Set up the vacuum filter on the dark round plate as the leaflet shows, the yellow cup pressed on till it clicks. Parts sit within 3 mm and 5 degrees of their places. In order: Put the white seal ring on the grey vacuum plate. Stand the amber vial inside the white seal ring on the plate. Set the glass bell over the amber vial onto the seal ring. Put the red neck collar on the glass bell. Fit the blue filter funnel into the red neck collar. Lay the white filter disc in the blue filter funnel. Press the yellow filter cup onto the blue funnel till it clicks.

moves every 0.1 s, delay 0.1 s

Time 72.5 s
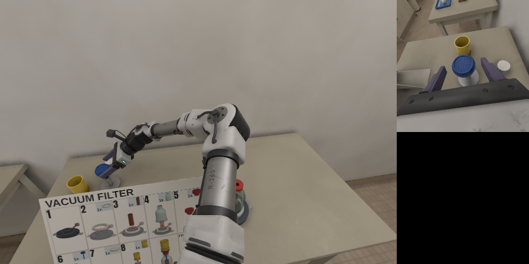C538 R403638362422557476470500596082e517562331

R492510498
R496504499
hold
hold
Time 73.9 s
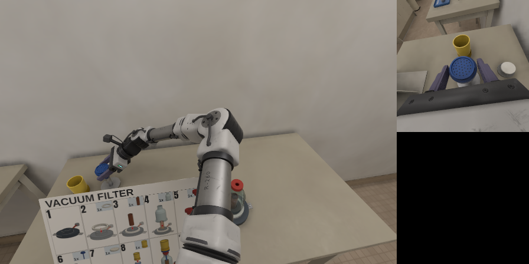C538 R400641361422557476471500596058e514566333

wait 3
R500492500
R500482500
R500468500e500476495
R500461500
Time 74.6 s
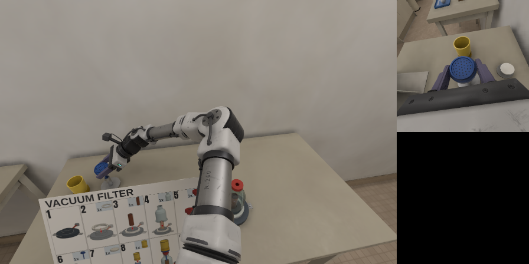C538 R400638361422557476471500596057e514564332

R501461500
R505468500
R515480500500502500500
R528491500499503500500
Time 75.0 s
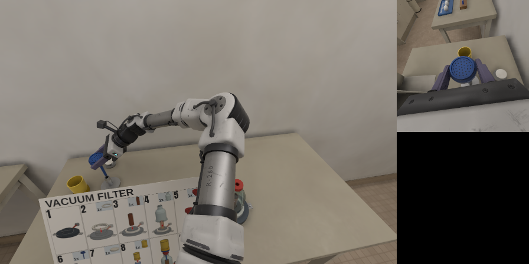C538 R400624361422557476471500596057e515554329

R541500499499505500500e539499488
R551505500500505500500
R556508500500506500500
R557507499500506500500
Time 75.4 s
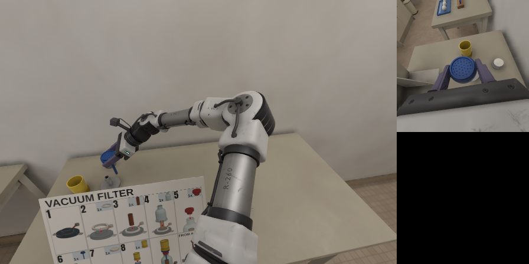C538 R415623361421558481477500597057e529552325

R557506498500506500500e542497475
R557505498500506500500e539496473
R557503498500506500500e537495471
R557501497499506500500e539500468
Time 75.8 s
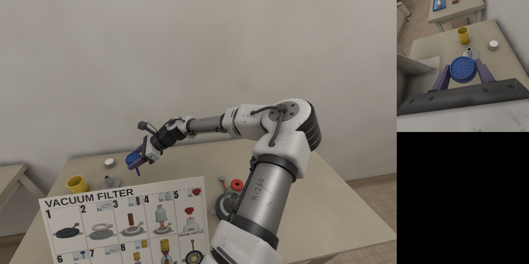C538 R438625360419558488485500599057e547551315

R558498496499507500500e540503464
R557496495500507500500
R556491493500508500500e535499457
R555487492500508500500e533500454
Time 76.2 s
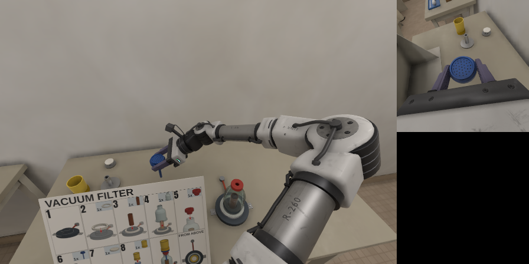C538 R461625359418557496495500600057e562551300

R553482491500508500500e532502450
R551477489500508500500e527499449
R549473488500509500500e523499447
R547470486500510500500e520501445
